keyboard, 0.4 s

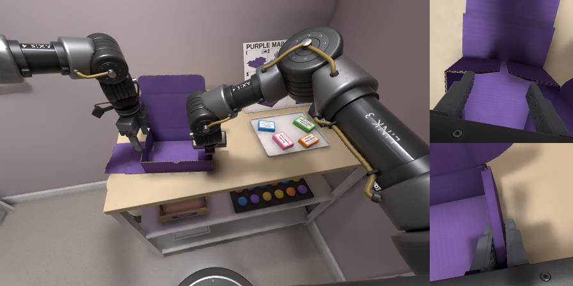R -15 533 457, 3 86 50, 100 -6 5, 12. L -251 466 427, 0 100 0, 4 0 100, 66. Base. Head -4 49. Camera 1409, 0 75 66, 100 0 0

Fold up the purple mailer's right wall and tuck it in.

R> f6 w2 x2 L> a27 r5 s4 e11 x20
